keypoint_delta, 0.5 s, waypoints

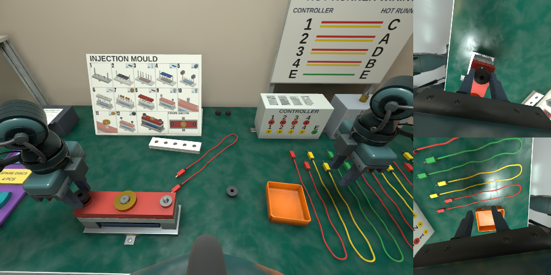R 323 384 287, 1 100 0, -1 0 -100, 40. L -288 399 235, -1 100 0, -5 -1 100, 33. Base. Head 0 43. Camera 525, 0 68 73, 100 0 0

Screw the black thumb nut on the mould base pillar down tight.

R500500500 L502500500521501455480500544 B500500500
